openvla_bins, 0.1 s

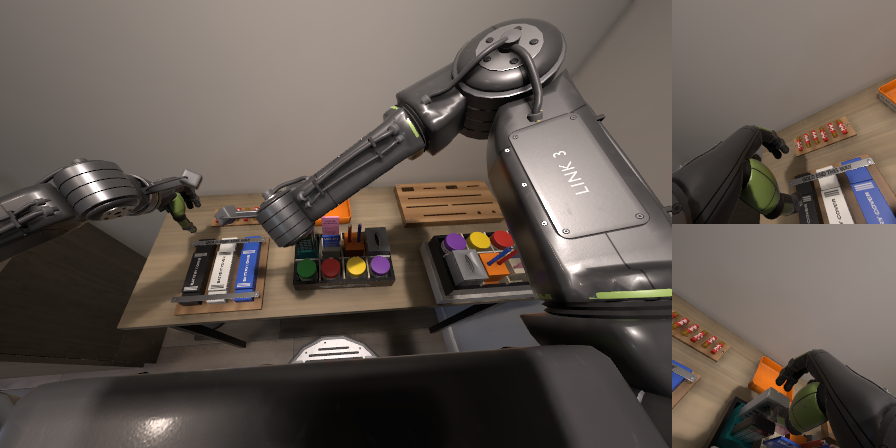R -81 -21 534, 2 42 91, 0 -91 42, 25, tips 15 27 124, 24 67 125, 6 67 125, -10 41 62, -22 40 56. L -334 -21 520, -1 56 83, 31 79 -53, 57, tips 15 -10 124, 24 -83 126, 7 -83 125, -10 -41 66, -22 -39 60. Base. Head -3 56. Camera 621, 0 -56 -83

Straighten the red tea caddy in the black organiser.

133 123 122 128 128 128 65 128 128 128 128 128 128 128 128 128 128 128 128 128 128 128 128 128 128 128 128 128 152 128 128 128 128 128 128 128 128 128 128 128 128 128 128 128 128 128 128 128 128
